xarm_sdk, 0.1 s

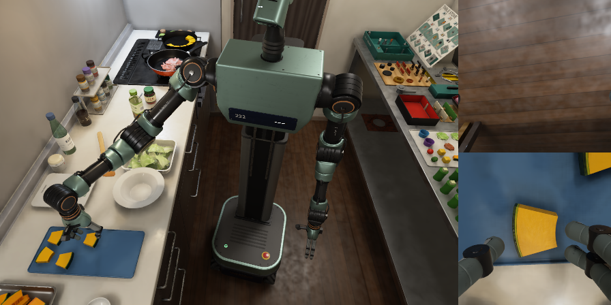R 521 -537 900, 0 1 -100, 19 -98 -1, 52, tips 0 -35 146, 12 34 147, -12 34 147. L 140 316 504, 10 9 -99, -99 4 -9, 126, tips 0 75 145, 12 -74 147, -12 -74 147. Base. Camera 879 67 1875, -66 -16 -73, -24 97 1
right.set_servo_cartesian([520.8, -536.6, 900.1, -179.7, 0.0, 11.1])
right.set_gripper_position(351)
right.move_thumb(0.0, -35.1, 145.7)
right.move_index(11.5, 34.0, 146.8)
right.move_middle(-11.5, 34.1, 146.8)
left.set_servo_cartesian([139.6, 315.6, 503.9, -174.6, 5.6, -91.5])
left.set_gripper_position(850)
left.move_thumb(0.0, 75.1, 145.5)
left.move_index(11.5, -74.1, 146.5)
left.move_middle(-11.5, -74.1, 146.5)
base.move(0.0, 0.0, 0.0)

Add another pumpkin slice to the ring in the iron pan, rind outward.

right.set_servo_cartesian([521.7, -537.1, 879.8, -179.8, 0.0, 11.1])
right.set_gripper_position(352)
right.move_thumb(0.0, -35.4, 145.7)
right.move_index(11.5, 34.4, 146.9)
right.move_middle(-11.5, 34.5, 146.9)
left.set_servo_cartesian([139.6, 315.4, 504.0, -174.6, 5.6, -91.5])
